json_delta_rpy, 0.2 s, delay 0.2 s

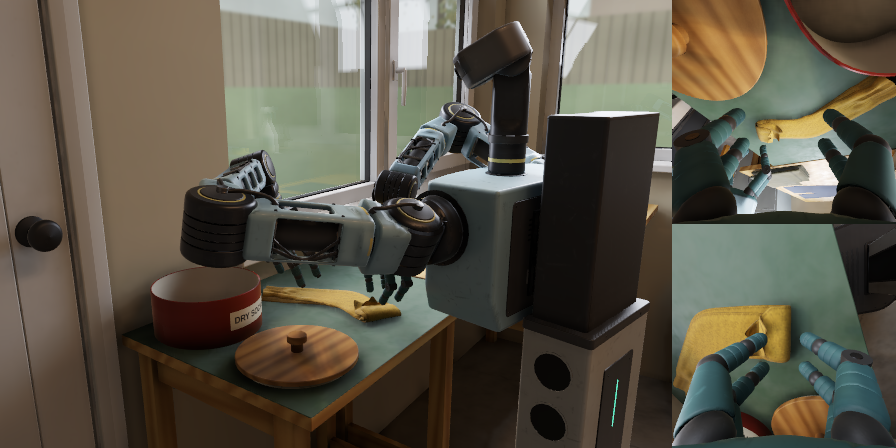R 278 62 68, 17 -4 -98, -95 24 -18, 33, tips 19 -25 131, 19 25 131, -19 25 131, -19 -25 131. L 384 205 121, -8 -37 -93, 98 -20 -1, 81, tips 19 48 131, 19 -48 131, -19 -48 131, -19 48 131. Base. Camera -448 830 466, 73 -64 -24, -66 -75 -1

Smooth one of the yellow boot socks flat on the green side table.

{"right": {"position": {"x": 5.6, "y": -0.5, "z": -28.0}, "rotation": {"roll": -0.1, "pitch": 0.9, "yaw": 0.0}, "grip": 0.18, "thumb": {"thumb_x": 0.0, "thumb_y": 3.5, "thumb_z": -0.4}, "index": {"index_x": 0.0, "index_y": -5.1, "index_z": -1.0}, "middle": {"middle_x": 0.0, "middle_y": -4.6, "middle_z": -1.0}, "ring": {"ring_x": 0.0, "ring_y": 5.1, "ring_z": -1.0}}, "left": {"position": {"x": -0.4, "y": 0.2, "z": 0.1}, "grip": 0.73}}
